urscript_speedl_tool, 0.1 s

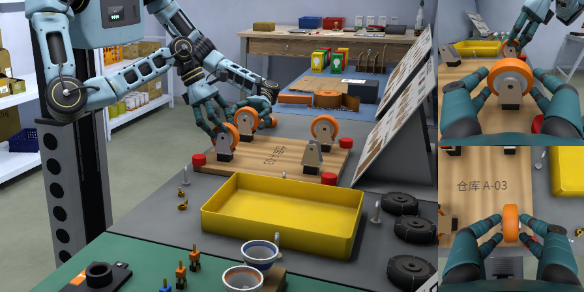R 2 368 1167, 47 86 -19, -39 1 -92, 27, tips 19 -22 130, 19 21 130, -19 22 131, -19 -22 131. L 81 394 1328, -37 15 -92, -93 0 38, 70, tips 19 43 131, 19 -44 131, -19 -42 131, -19 41 131. Base. Camera 1316, 0 34 94, 100 1 0

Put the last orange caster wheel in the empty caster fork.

speedl(in_tool([0.000, 0.000, 0.000, 0.00, 0.00, 0.00]), a=5) # right
rq_move(185) # right
set_thumb([0.000, 0.000, 0.000]) # right
set_index([0.000, 0.000, 0.000]) # right
set_middle([0.000, 0.000, 0.000]) # right
set_ring([0.000, 0.000, 0.000]) # right
speedl(in_tool([0.000, 0.000, 0.000, 0.00, 0.00, 0.00]), a=5) # left
rq_move(96) # left
set_thumb([0.000, 0.000, 0.000]) # left
set_index([0.000, 0.000, 0.000]) # left
set_middle([0.000, 0.000, 0.000]) # left
set_ring([0.000, 0.019, 0.000]) # left
set_base([0.000, 0.000, 0.00])
